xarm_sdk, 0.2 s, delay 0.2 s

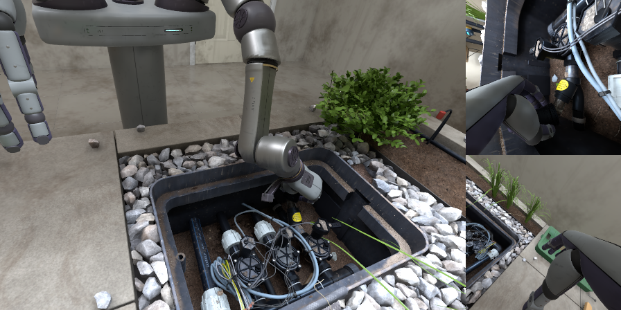R 558 -239 816, 0 0 -100, 100 0 0, 106, tips 16 -12 136, 28 115 137, 6 116 138, -18 116 134. L 564 281 437, -50 30 -81, -69 -71 16, 37, tips 16 -22 137, 25 -77 138, 5 -76 138, -11 -28 71. Camera 875 -184 967, -63 45 -63, 50 86 11
right.set_servo_cartesian([557.8, -239.2, 816.3, 179.9, 0.0, 90.0])
right.set_gripper_position(850)
right.move_thumb(16.4, -12.1, 135.7)
right.move_index(28.4, 114.7, 137.3)
right.move_middle(5.5, 115.7, 137.9)
right.move_ring(-17.6, 115.8, 133.9)
left.set_servo_cartesian([564.2, 281.0, 436.7, 168.8, 34.0, -50.6])
left.set_gripper_position(299)
left.move_thumb(16.4, -22.4, 136.7)
left.move_index(24.7, -76.6, 138.2)
left.move_middle(5.5, -75.6, 137.8)
left.move_ring(-11.0, -27.8, 71.0)

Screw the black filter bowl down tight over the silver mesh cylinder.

right.set_servo_cartesian([557.9, -239.3, 816.3, 179.9, 0.0, 89.9])
left.set_servo_cartesian([566.7, 280.5, 436.0, 170.1, 31.8, -45.8])
left.set_gripper_position(180)
left.move_thumb(20.5, -64.4, 121.4)
left.move_index(22.7, -53.6, 131.0)
left.move_middle(5.5, -56.5, 129.7)
left.move_ring(-10.9, -27.2, 71.6)
